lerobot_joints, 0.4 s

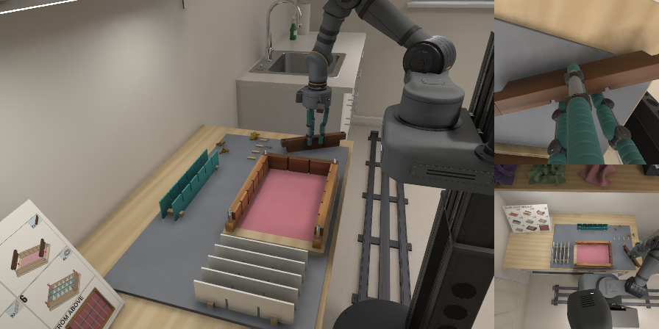R joints 89 -62 51 112 -5 21 -2, 375 -312 50, 0 0 -100, -50 -87 0, 33. Torso joints 875. Base. Camera 206 933 671, 29 -82 -50, -95 -31 -3
{"j1.pos": 88.9, "j2.pos": -62.5, "j3.pos": 50.7, "j4.pos": 111.6, "j5.pos": -5.2, "j6.pos": 20.5, "j7.pos": -1.6, "grip.pos": 26, "t1.pos": 875.0, "forward.pos": 0.0, "left.pos": 0.0, "turn_left.pos": 0.0}

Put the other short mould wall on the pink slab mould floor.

{"j1.pos": 87.2, "j2.pos": -60.6, "j3.pos": 39.1, "j4.pos": 114.1, "j5.pos": -8.0, "j6.pos": 31.1, "j7.pos": -4.5, "grip.pos": 19, "t1.pos": 875.1, "forward.pos": 0.1, "left.pos": 0.0, "turn_left.pos": 0.0}
